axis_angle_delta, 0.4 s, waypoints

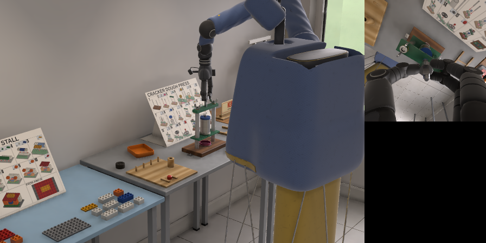R 648 -191 1005, -1 -3 -100, 61 -79 2, 18, tips 0 -22 158, 15 19 159, -15 18 160. Base. Camera -1339 1729 1815, 71 -63 -32, -66 -75 0

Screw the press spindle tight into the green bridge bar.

position: 0.2 0.1 -0.2; rotation: -0.01 0.01 -1.00 40.6; gripper: 0.3; thumb: 0.0 1.0 -0.4; index: 0.0 -0.9 -0.5; middle: 0.0 -1.0 -0.5
base: 0.0 0.0 0.0
